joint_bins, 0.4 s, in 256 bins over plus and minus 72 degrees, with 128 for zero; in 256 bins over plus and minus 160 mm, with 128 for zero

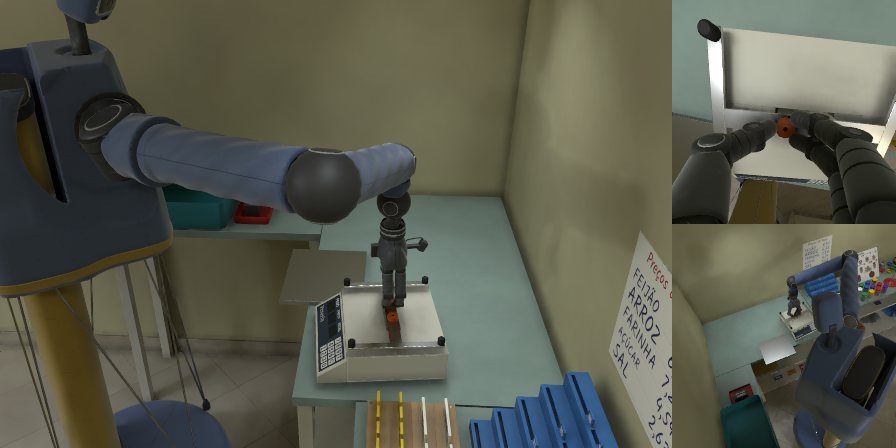R joints 113 68 -127 118 -72 -1 -111, 605 -480 128, 0 0 -100, -38 -93 0, 15, tips 0 -20 176, 15 17 177, -15 17 177. Torso joints 746. Base. Camera -79 -1553 1048, 39 78 -49, 89 -45 -1

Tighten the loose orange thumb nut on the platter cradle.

125 129 132 128 126 128 199 0 128 128 128 128 128 128 128 128 128 127 128 128 128
